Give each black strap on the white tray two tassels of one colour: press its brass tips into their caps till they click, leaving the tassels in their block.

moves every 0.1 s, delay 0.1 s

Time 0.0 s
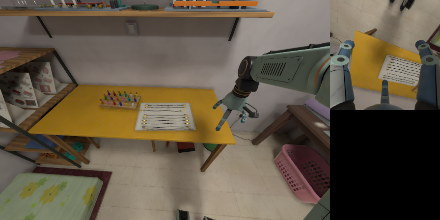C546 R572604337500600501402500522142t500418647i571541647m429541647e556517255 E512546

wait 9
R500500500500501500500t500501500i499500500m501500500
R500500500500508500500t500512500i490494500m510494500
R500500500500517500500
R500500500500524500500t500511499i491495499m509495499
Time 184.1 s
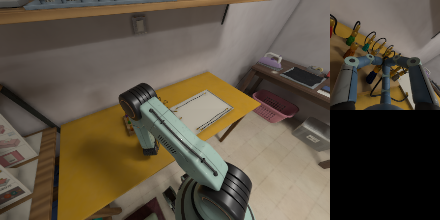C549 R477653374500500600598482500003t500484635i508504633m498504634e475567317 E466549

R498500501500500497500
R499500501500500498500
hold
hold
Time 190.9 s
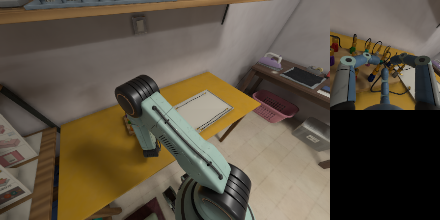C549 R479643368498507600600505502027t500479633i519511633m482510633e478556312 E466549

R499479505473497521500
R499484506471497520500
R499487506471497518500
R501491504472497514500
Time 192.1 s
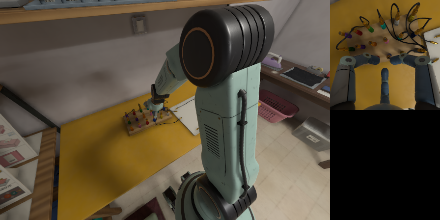C549 R478639372478592532593529478026t500479633i518511633m482510633e519518297 E466549

R500512503479496485500
R500514502483496486500
R499515501488497490500
R499511500494499494500
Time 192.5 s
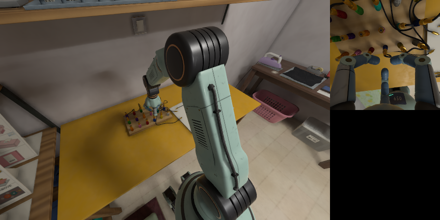C549 R478645372497600504598503478026t500479633i518511633m482510633e513527309 E466549

hold
R500500499500500500500
hold
R500501500500499500500t500505500i496498500m504498500
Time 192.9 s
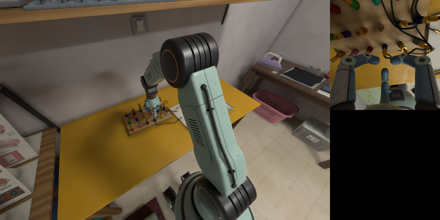C549 R478646372501600500598500479026t500479633i518511633m482510633e510530312 E466549

R499504502500493501500t500505497i494496496m506497496
R498508503499487501500t500504500i496498500m503498500
R499511502499484501500t500505497i492496495m508496495
R500513500500485501500t500500501i500500502m500500502
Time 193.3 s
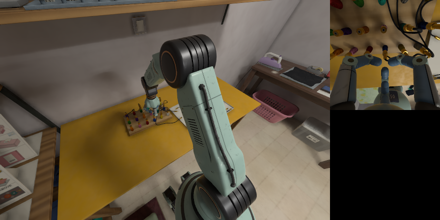C549 R478649373500600499600500492016t500484632i514508631m486508631e510531313 E466549

R501514499500491500500t500504498i494497497m506497497
R500515500500497500500t500498502i503502503m497502503
R500513500
R500510500
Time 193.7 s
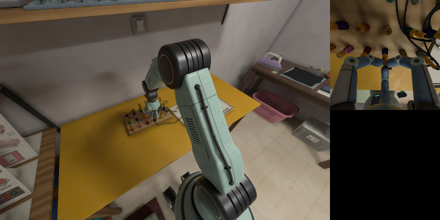C549 R478656373500600499600500504013t500485632i512507632m488507632e508535317 E466549

R500505500
hold
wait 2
Rt500505500i496497500m504497500
hold
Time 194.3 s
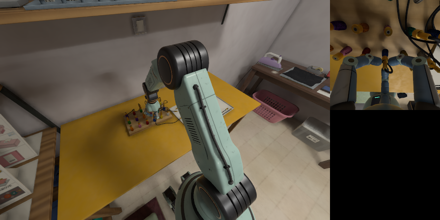C549 R478657373499600499600501503016t500484633i514508633m486508633e508535317 E466549

Rt500505500i496497500m504497500
Rt500505500i495497500m505497500
Rt500500499i499500500m501500500
Rt500501498i497498497m503498497
hold
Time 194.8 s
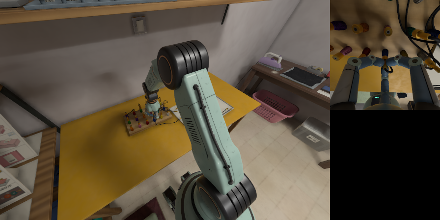C549 R478657373499600500600501503006t500489633i510506634m490506634e508535317 E466549

hold
Rm502499498
Ri498499499
hold
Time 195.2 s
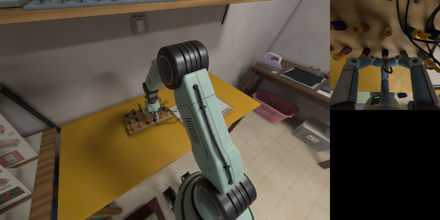C549 R478657373499600499600501503006t500489632i510505632m490505632e508535317 E466549

hold
R500502500
R500503500
R500503500
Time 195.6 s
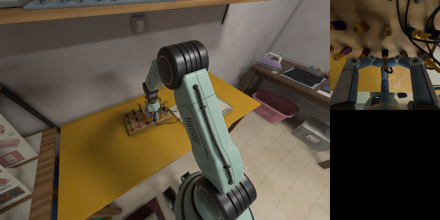C549 R478657373499600500600501503006t500489632i510505632m490505632e508535317 E466549

R500503500
R500504500
R500504500
hold
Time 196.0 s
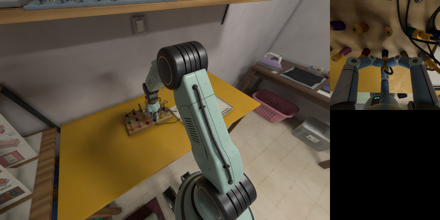C549 R478658373499600499600501503006t500489632i509505632m490505631e508536318 E466549

hold
R500503500t500503498i496498497m504498498
R500504500t500504498i494497496m506497497
R500504500t500504498m506496497
hold
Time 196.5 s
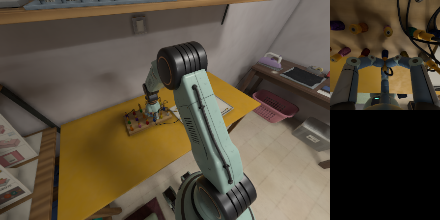C549 R478659373499600500600501503005t500489631i509505631m491505631e508536318 E466549

hold
R500505500
R499506500
hold
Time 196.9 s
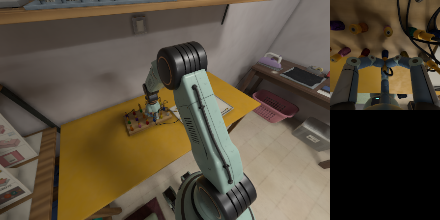C549 R478659373499600500600501503005t500489631i509505631m491505631e508536318 E466549

R500506500
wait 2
R500508500
R500509500
R500510500
R500511500
R500512500
